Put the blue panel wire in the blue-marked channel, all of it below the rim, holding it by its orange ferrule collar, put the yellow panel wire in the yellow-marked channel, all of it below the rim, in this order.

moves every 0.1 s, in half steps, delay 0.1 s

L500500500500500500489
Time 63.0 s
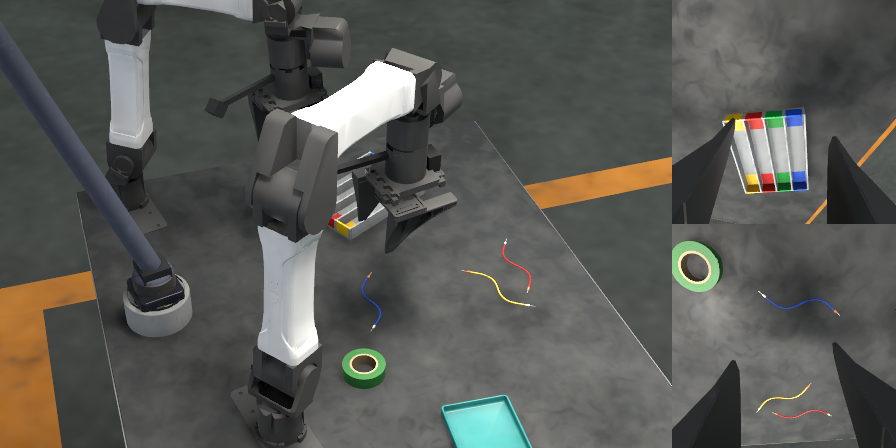C537 R518742570499600502450498587075 L476742625500600498453502588075

R511506491500500498500 L514506487498494500500
R527516479503498494500 L538518468496486498489
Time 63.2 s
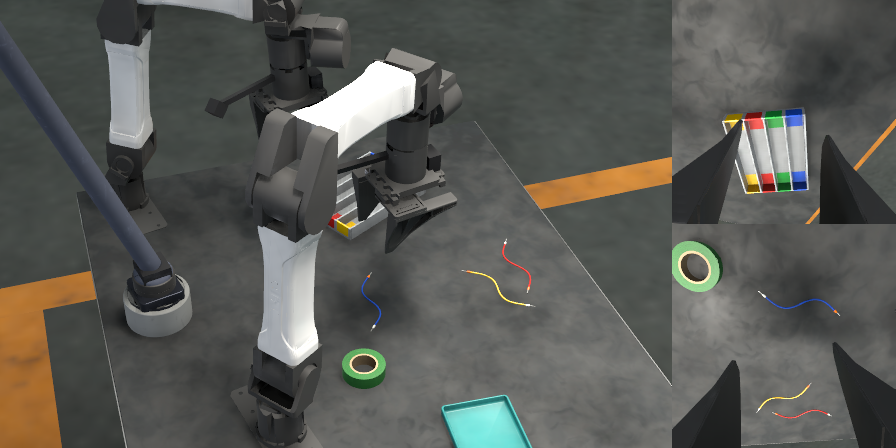C537 R518742570499600502450498587075 L476742625500600498453502588064

R547528457501498492500 L565534445494474497500
R572542434499498492500 L596550421494462499489
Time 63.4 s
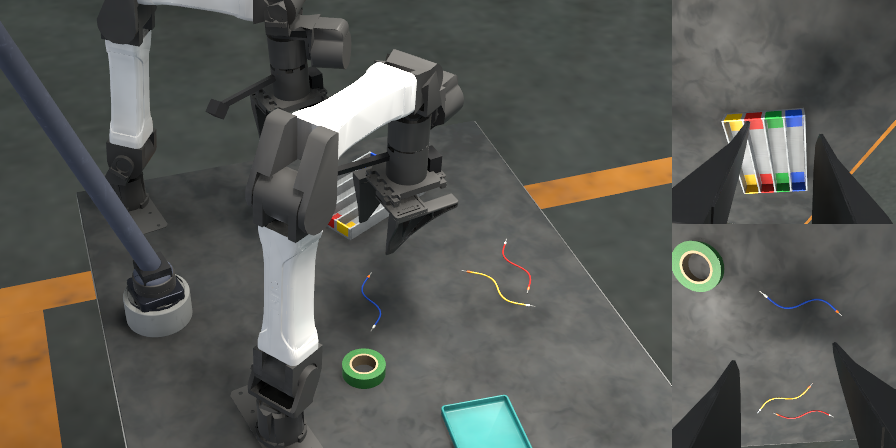C537 R519744569498600501451498587075 L476743625499600498451501587053

R592540420499496492500 L618560405494452497500
R607536414499494492500 L625562400492444497489
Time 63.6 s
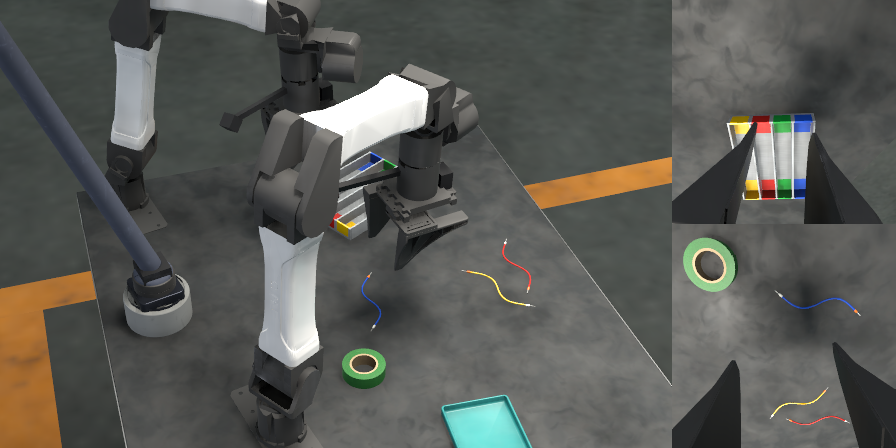C537 R523747564497600499453499588075 L482747620497600498445500584042

R615526413497490490500 L620562401492440497500
R619518411 L614560403492438497489
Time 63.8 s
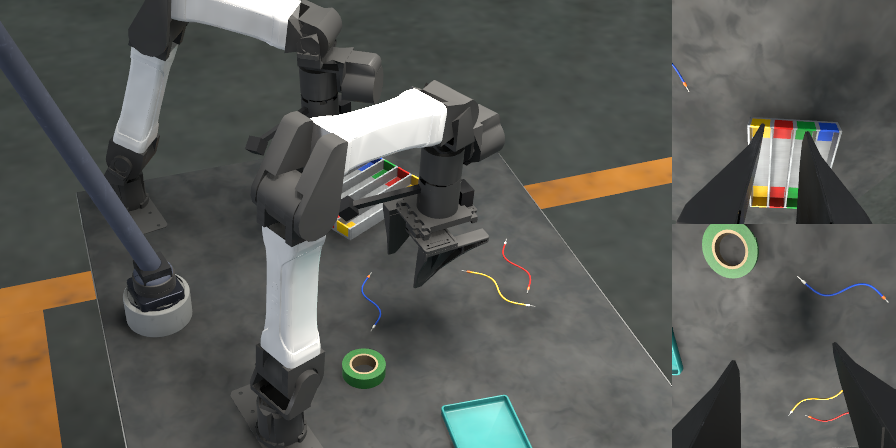C537 R530749557497600499454500589075 L490752613497600498436500577031

R613514415 L612564404494438499500
R606510420495486493500 L610570406494438499500
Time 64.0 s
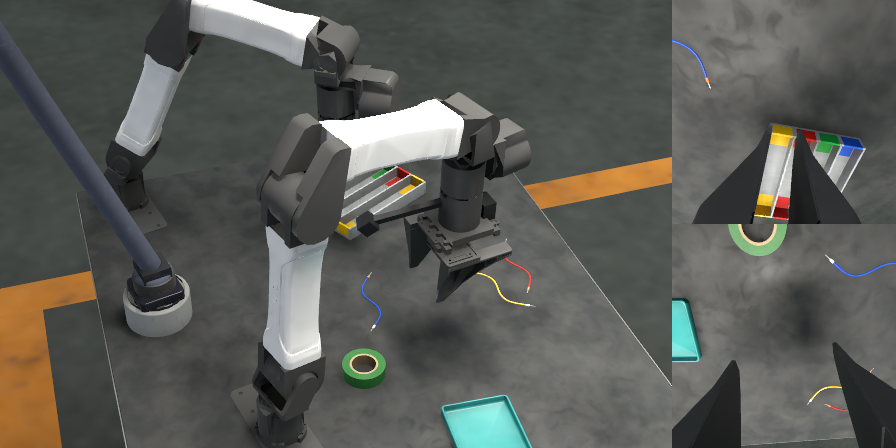C537 R537750550499600499455501589075 L497756608497600497427500568020

R594504433495486493500 L599580413496440502500
R575502444 L583588425496442504500
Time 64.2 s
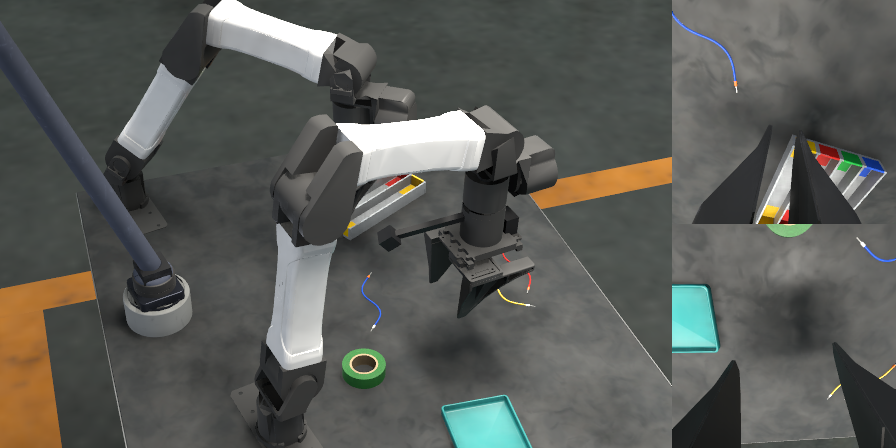C537 R544751544498600498454501589075 L504761602497600496419500558020

R555502460495488495500 L559590442497452506500
L537586460497466506500
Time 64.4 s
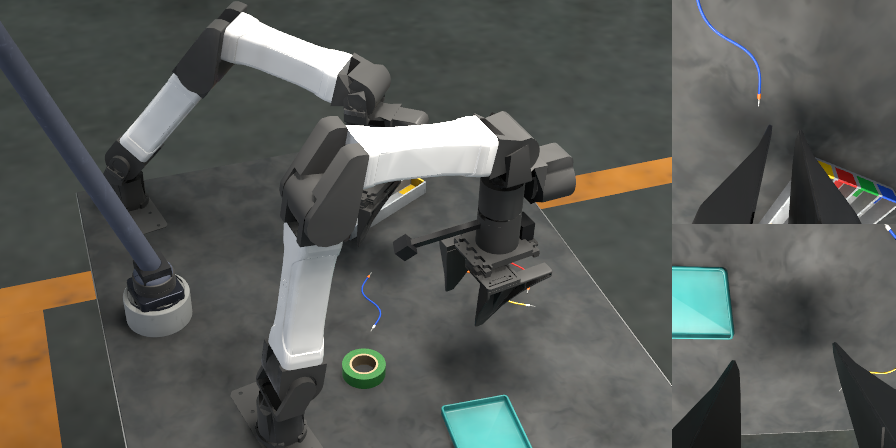C537 R548751540500600497453502588075 L509767597496600496412498548020

L521568472498478504500
L514546480
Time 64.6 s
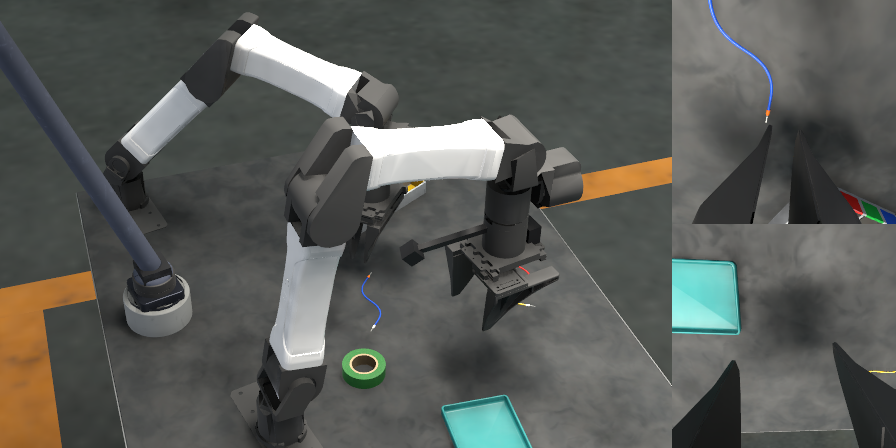C537 R549751539500600497451503587075 L511773595494600497409496540020

hold
hold
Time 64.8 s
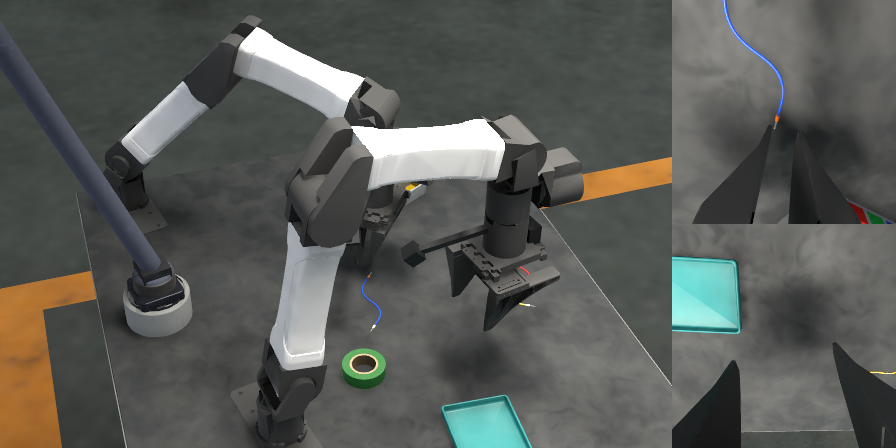C537 R550751538500600497450503587075 L513774595496600496407498538020

L497528488
L504532496504498502500
L510540503508500501500
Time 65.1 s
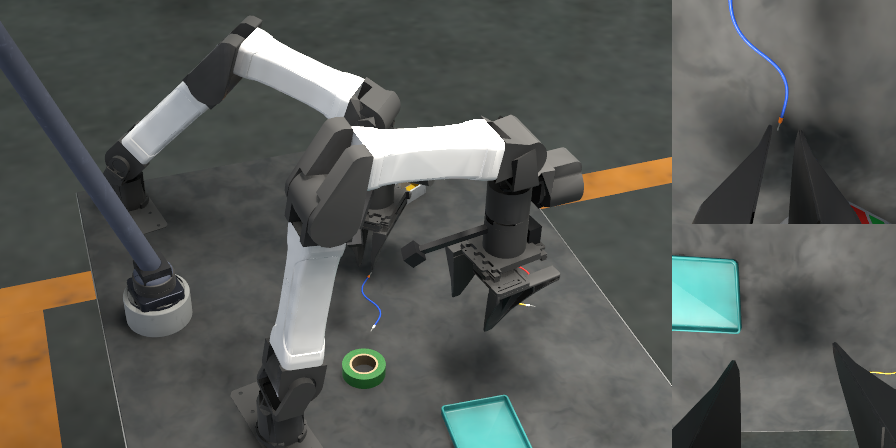C537 R550751538500600497450503587075 L513775594496600496407498537020

L512546503
L512550501
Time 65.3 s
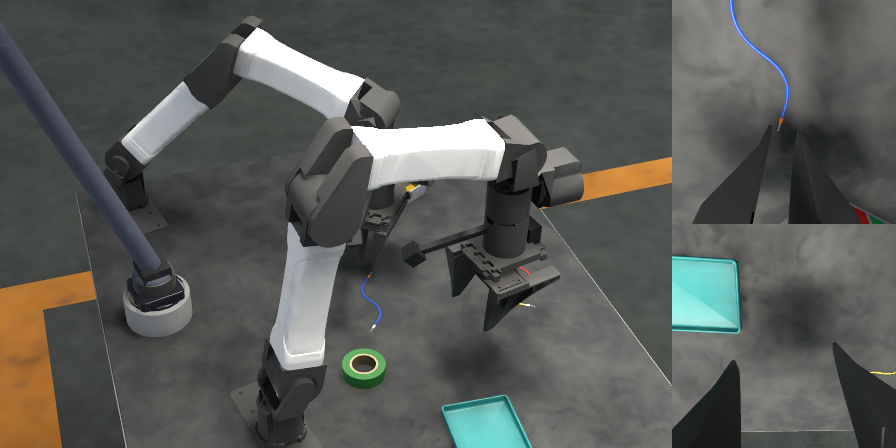C537 R550751538500600497450503586075 L513775594496600496407498537020

L512548499504500500500
L512546497502500500500
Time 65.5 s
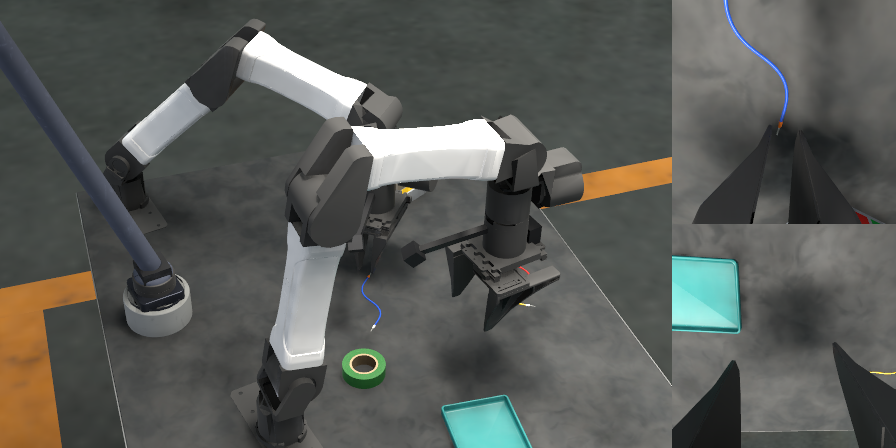C537 R550751538500600497450503586075 L513778595495600497407497537020

L510548497502500502500
L506552497
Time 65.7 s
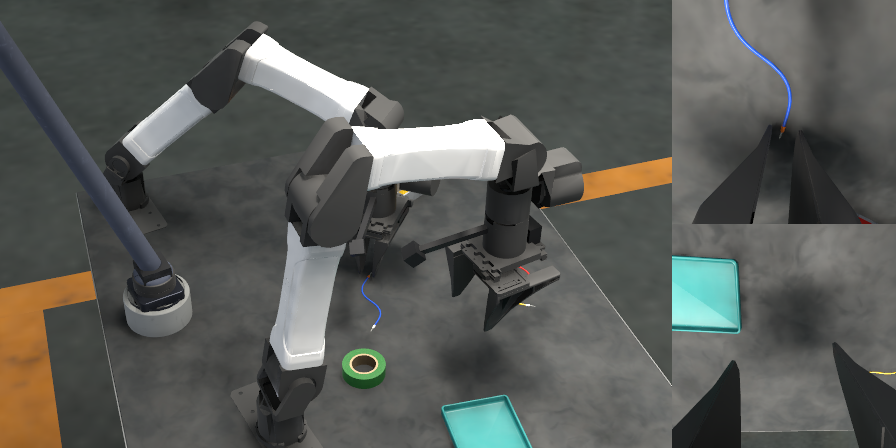C537 R550751538500600497450503586075 L514779595496600497407497537020

L504550498504500504500
hold
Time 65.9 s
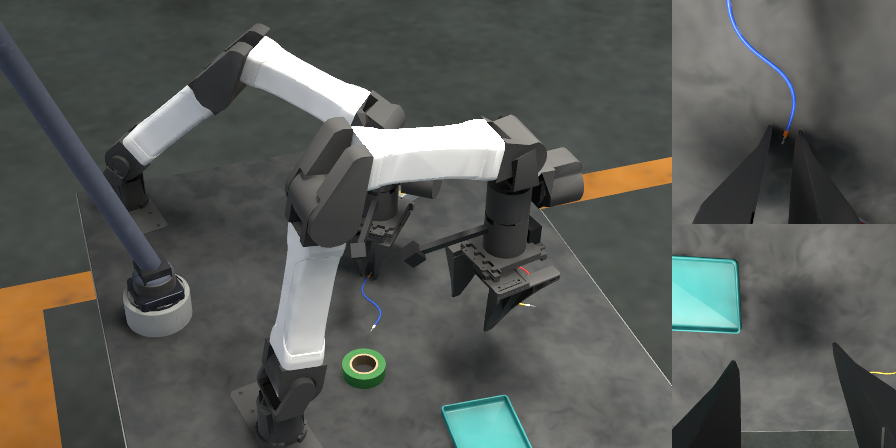C537 R550751538500600497450503586075 L514781594495600497407497537020

hold
L500542500503500506480
L496542502
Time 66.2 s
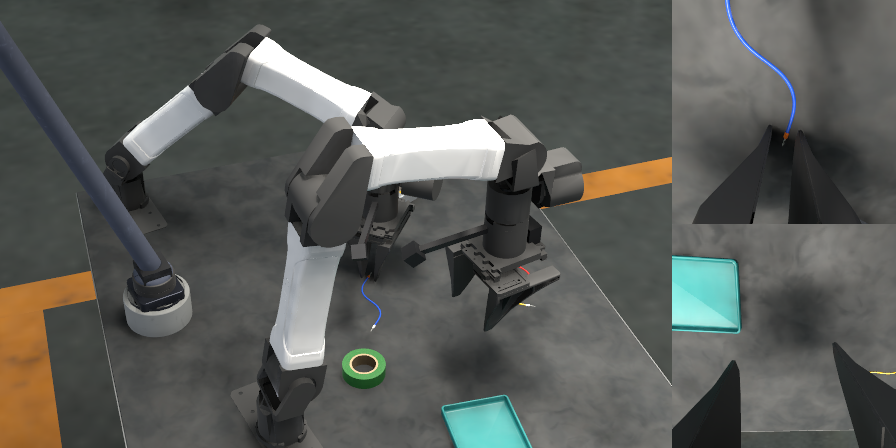C537 R550751538500600497450503586075 L514781594495600497407497537020

L496542502503500508500
hold
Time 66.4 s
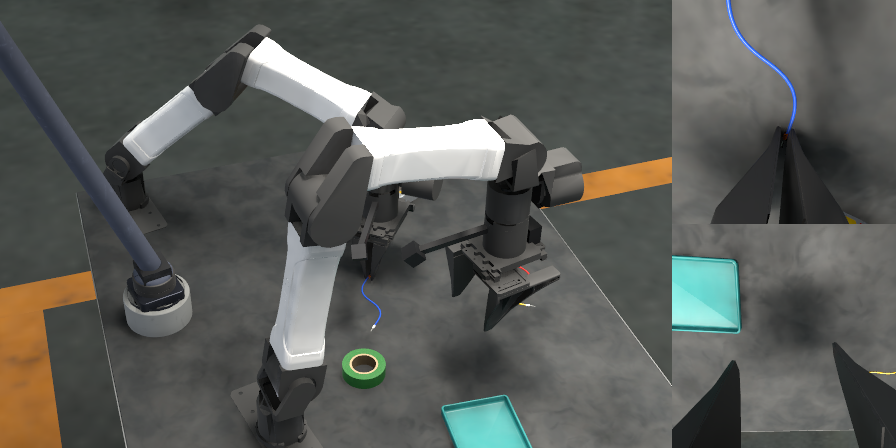C537 R550751538500600497450503586075 L515781594496600497407497537002

hold
hold
hold
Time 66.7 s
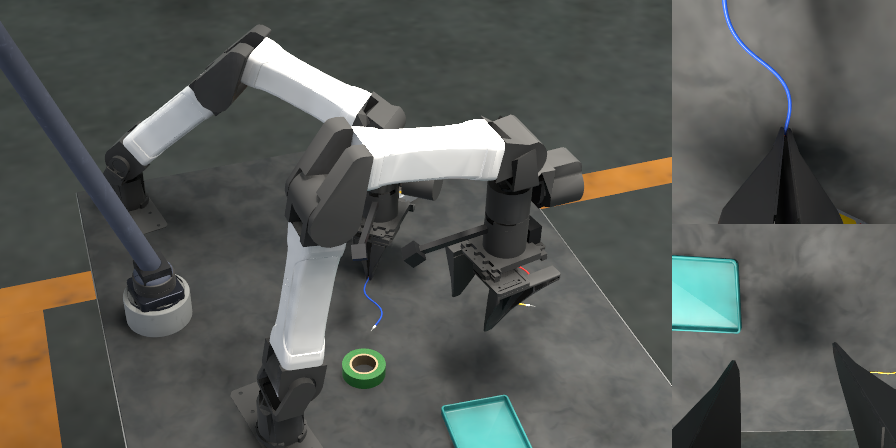C537 R550751538500600497450503586075 L515781594495600497407497537002

L497498506502500502500
L501456510500502498500
L500414514500504496500
L500374516499508492500
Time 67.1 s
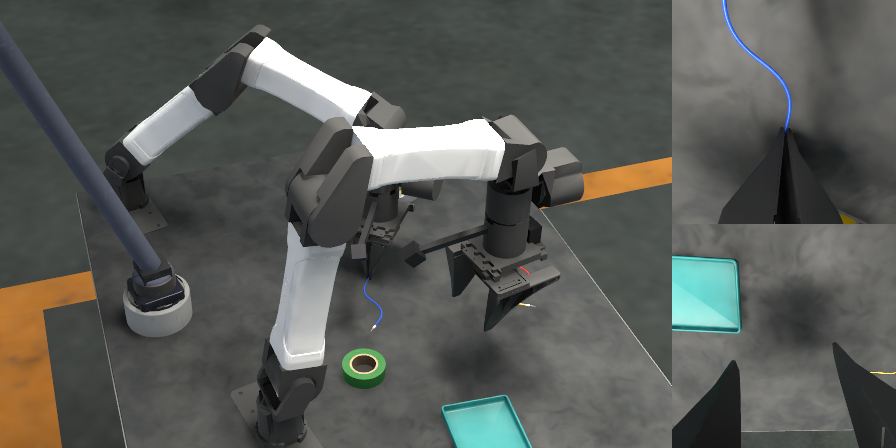C537 R550751538500600497450503587075 L514780595495600497407496537002

L503350525498520484500
L495344542496532479500
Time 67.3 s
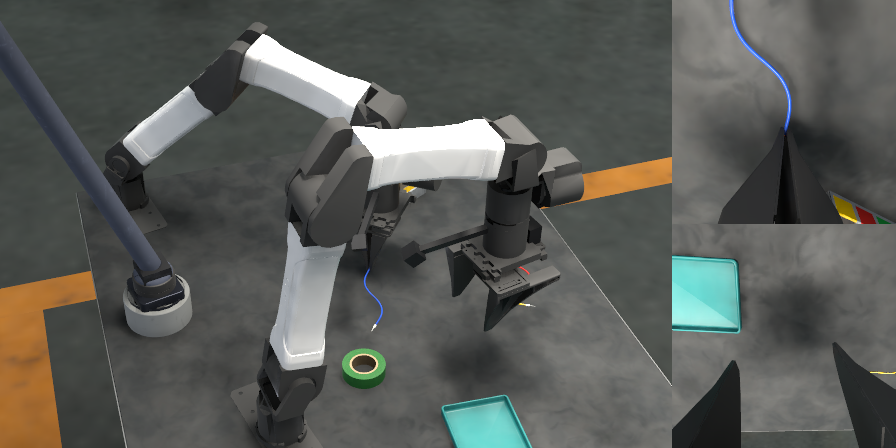C537 R550751538500600497450503587075 L516774595496600497408498538002

L485358577499542478500
L479382610502550480500
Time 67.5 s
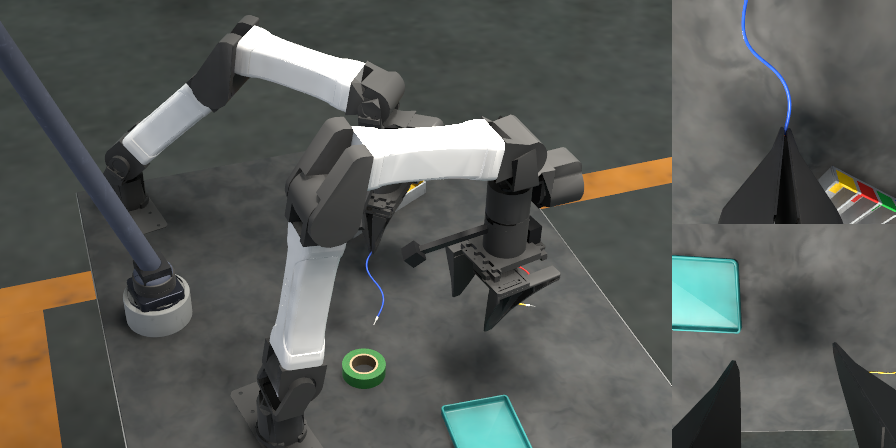C537 R550751538500600497450503586075 L516765596501600495410503544002

L476416638506554487500
L471450658511560493500
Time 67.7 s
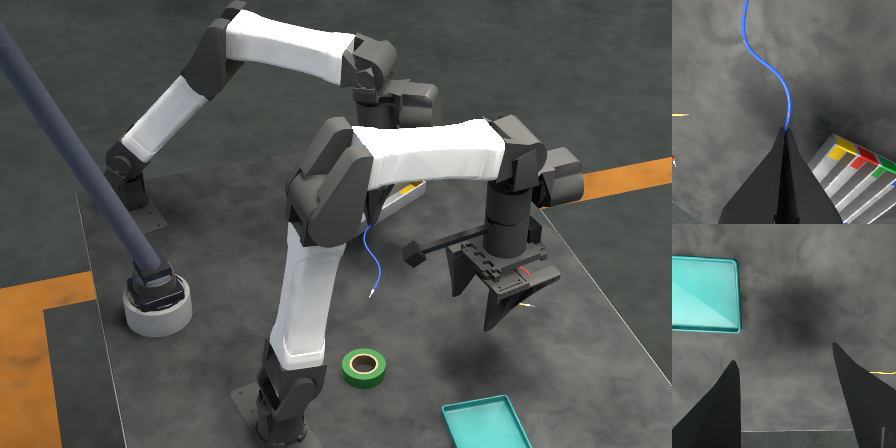C537 R550751538500600497450503587075 L516756603506600494415508552002

L469478663514564500500
L469494663514566502500
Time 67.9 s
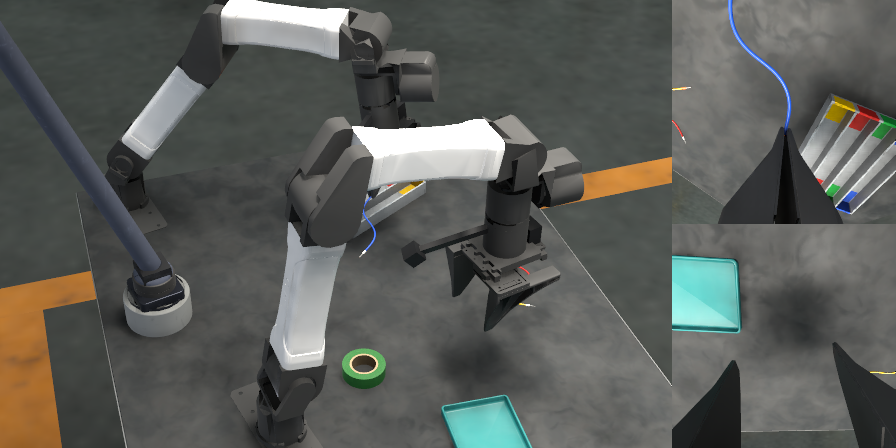C537 R550751538500600497450503587075 L516753614509599495421510561002

L471496660512568501500
L469494658510570501500
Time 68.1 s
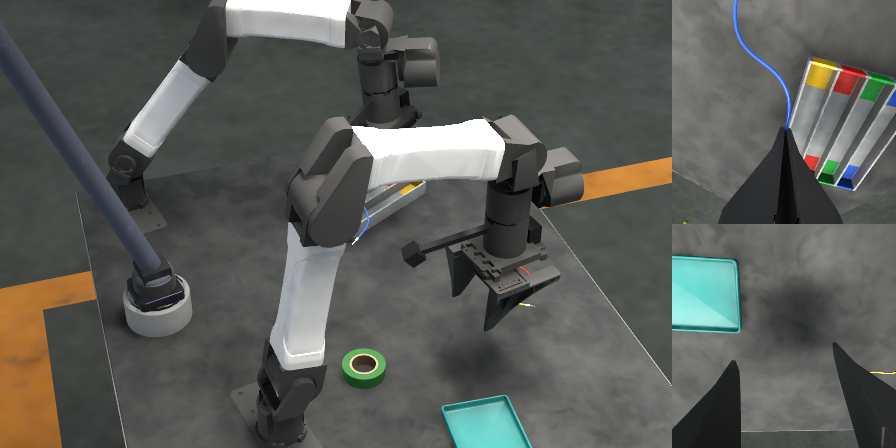C537 R550751538500600497450503587075 L515754626507600496429508570002

L466500649508568503500
L464508637505566507500
